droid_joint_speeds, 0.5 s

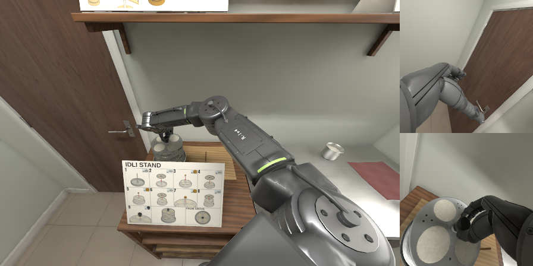R joints 92 19 -117 61 66 -73 103, 677 -209 1109, 0 0 -100, 62 -78 0, 28, tips 11 19 104, 21 59 106, 5 59 105, -8 35 49, -18 35 43. L joints 134 56 -94 131 58 -81 153, 498 150 1523, 73 -56 -39, -62 -78 -3, 81, tips 13 10 103, 18 -89 104, 3 -89 105, -11 -90 102, -24 -88 86. Torso joints 926. Base. Head -35 40. Camera 125 -47 1606, 62 -44 -65, -58 -82 0

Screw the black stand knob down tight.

[0.01, 0.46, 0.04, 0.25, 0.41, 1.15, -2.08, 0.53, 0.000, -0.010, 0.000, -0.001, 0.009, 0.000, 0.000, 0.012, 0.001, 0.000, -0.003, 0.007, -0.001, -0.001, 0.005, -0.01, 0.01, -0.01, 0.00, -0.01, 0.01, 0.00, 0.00, 0.000, 0.000, 0.000, 0.000, 0.000, 0.000, 0.000, 0.000, 0.000, 0.000, 0.000, 0.000, 0.000, 0.000, 0.000, 0.002, 0.000, 0.000, 0.000, 0.00, 0.00]
